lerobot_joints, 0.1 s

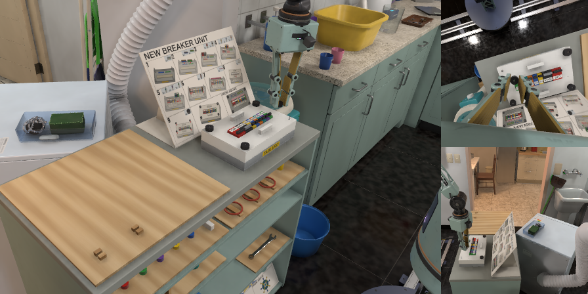R joints -6 28 123 2 28 -152, 638 74 981, 1 2 -100, 41 91 2, 24. Torso joints 126. Base. Camera 84 1038 1511, 52 -65 -55, -75 -65 6
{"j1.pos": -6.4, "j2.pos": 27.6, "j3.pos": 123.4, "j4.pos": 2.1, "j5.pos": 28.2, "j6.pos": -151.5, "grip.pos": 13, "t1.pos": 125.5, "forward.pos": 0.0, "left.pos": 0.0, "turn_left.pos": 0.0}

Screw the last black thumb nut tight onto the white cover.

{"j1.pos": -4.5, "j2.pos": 28.6, "j3.pos": 126.4, "j4.pos": 0.0, "j5.pos": 25.2, "j6.pos": -162.0, "grip.pos": 8, "t1.pos": 125.5, "forward.pos": -0.1, "left.pos": -0.2, "turn_left.pos": 0.0}
